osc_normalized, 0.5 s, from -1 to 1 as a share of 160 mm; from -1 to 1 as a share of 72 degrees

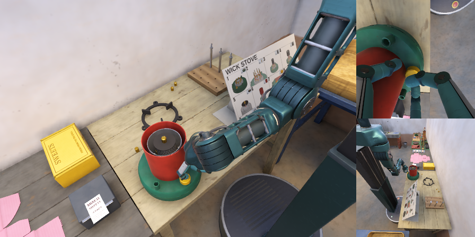R 130 382 119, 14 9 -99, -89 45 -8, 39, tips 0 -36 153, -9 -5 134, -32 18 153. Base. Camera -160 551 707, 63 -28 -72, -49 -87 -9

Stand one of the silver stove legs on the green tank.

[0.144, -0.377, 0.053, -0.013, 0.012, 0.187, 0.67, 0.000, 0.078, -0.012, 0.060, 0.033, 0.049, 0.081, -0.044, -0.017, 0.000, 0.000, 0.000]
